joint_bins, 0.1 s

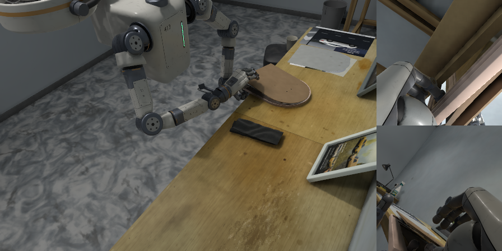R joints 22 21 -72 100 14 9 14, 319 190 861, 27 81 -52, 16 49 86, 30, tips 15 24 124, 21 69 125, 4 69 126, -13 70 122, -27 71 109. L joints 12 52 -93 75 -119 -90 -34, 303 206 823, 39 -44 80, -83 20 52, 59, tips 21 30 115, 22 -49 123, 5 -40 64, -10 -37 59, -21 -38 54. Torso joints 539. Camera 766 -734 1566, -49 55 -68, 80 59 -9

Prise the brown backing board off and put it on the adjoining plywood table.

127 128 128 125 127 134 127 78 128 128 128 128 128 128 128 128 128 128 128 128 128 128 128 128 128 128 129 128 128 128 157 128 128 128 128 128 128 128 128 128 128 128 128 128 128 128 128
